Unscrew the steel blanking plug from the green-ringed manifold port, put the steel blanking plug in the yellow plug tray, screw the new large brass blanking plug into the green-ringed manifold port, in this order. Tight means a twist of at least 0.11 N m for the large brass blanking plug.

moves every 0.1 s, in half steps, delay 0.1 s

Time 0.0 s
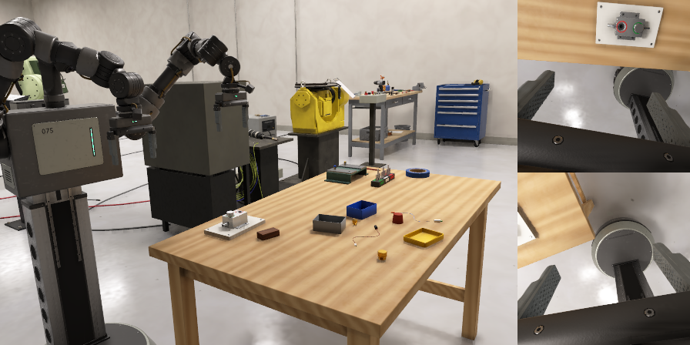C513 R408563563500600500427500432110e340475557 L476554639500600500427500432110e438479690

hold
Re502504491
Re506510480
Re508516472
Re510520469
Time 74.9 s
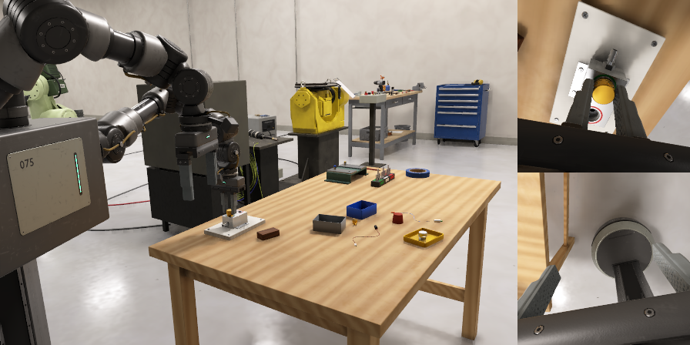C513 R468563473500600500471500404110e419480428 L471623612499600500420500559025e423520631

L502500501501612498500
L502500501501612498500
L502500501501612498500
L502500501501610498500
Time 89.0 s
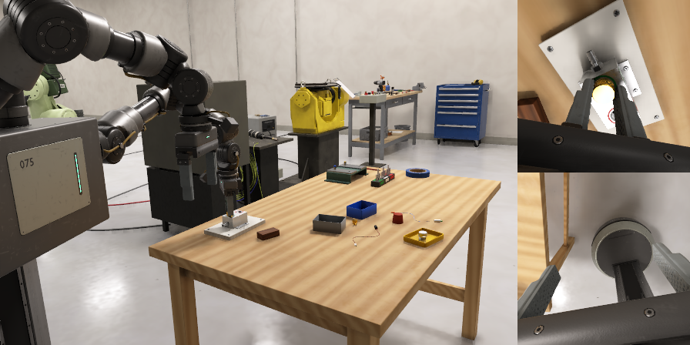C513 R468563473500600500471500404110e420480428 L471624612499600500488500599025e425517629

L502500501501612498500
L502500501500610500500
L502500501500610500500
L500500500498610499500
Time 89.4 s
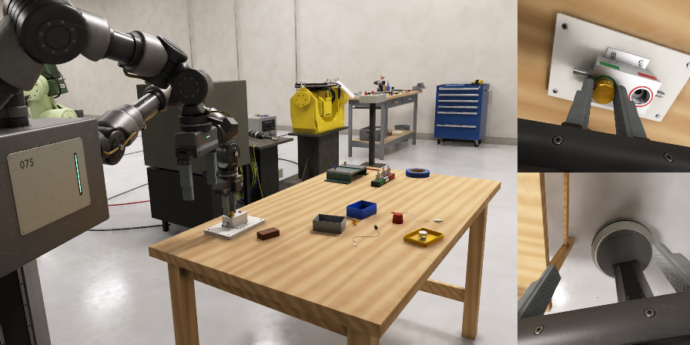C513 R468563473500600500471500404110e419480428 L471624613499600500565500576025e427513627

L501500498500610500500
L501500498500610500500
L501500498500602500500
L501500498500564500500
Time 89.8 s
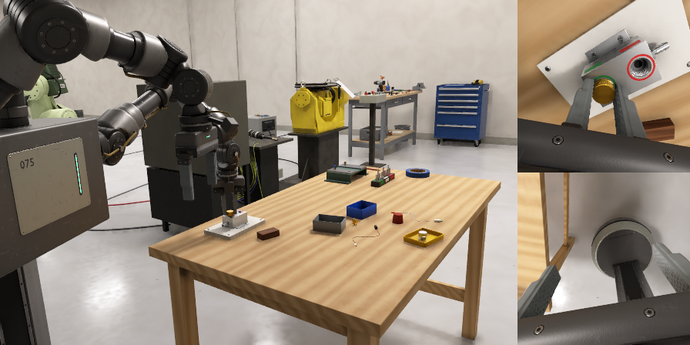C513 R468563473500600500471500404110e419480428 L471624613500600500600500504025e429510624

L501500498500524500500
hold
hold
L501500498500500500510
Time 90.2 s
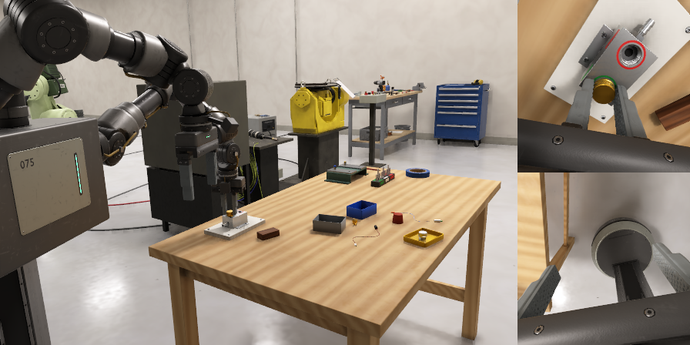C513 R468563473500600500471500404110e419480428 L471624613500600500597500476025e430508623

hold
hold
hold
L499498502500476500500
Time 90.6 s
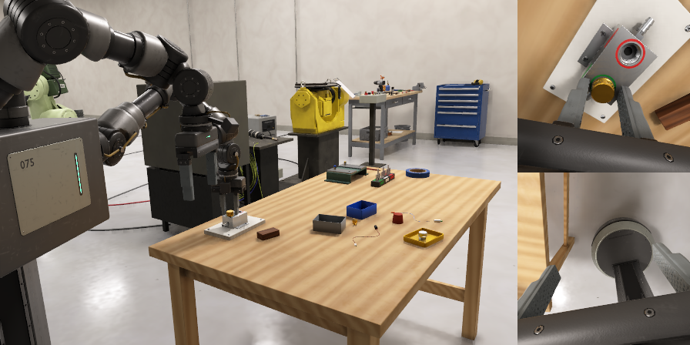C513 R468563473500600500471500404110e419480428 L471624612500600500597500476035e430509623

L499498502498432499500e494504506
L500500500500400500500
L498500499500390500500
L498500499500390500500
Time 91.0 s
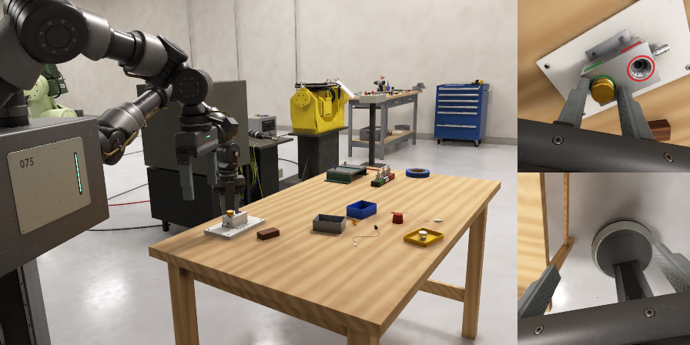C513 R468563473500600500471500404110e420480428 L471624612500600500596500528035e429510624

L500500500500390500500
L500500500500390500500
L498500499500390500500
L499500497500392500500
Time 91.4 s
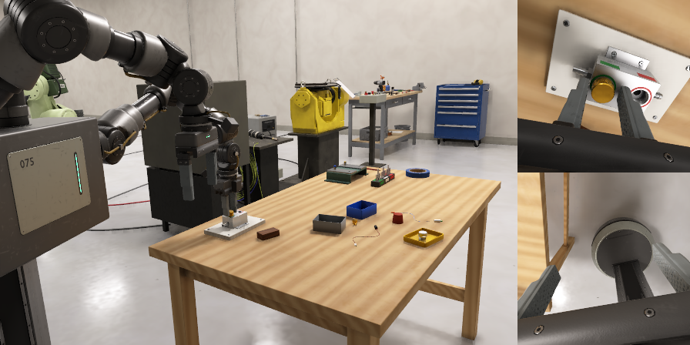C513 R468563473500600500471500404110e420480428 L471624613500600500544500590035e427514627

L501500498500390500500
L500500500500388500500
L500500500500390500500
L500498500500392500500
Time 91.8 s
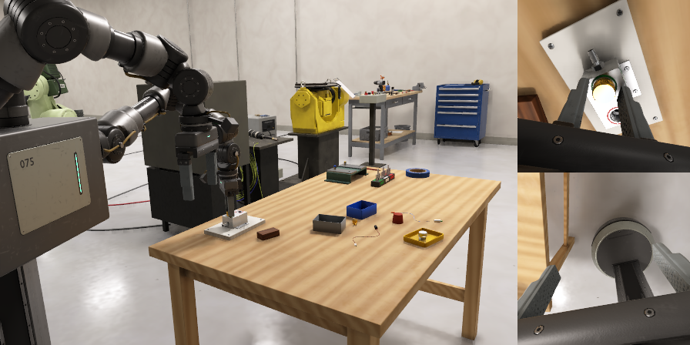C513 R468563473500600500471500404110e420480428 L471624612500600500465500594035e425518630

L500500500500390500500
L498500499499388502500
L500500500500388500500
L500500500500390500500e497508503
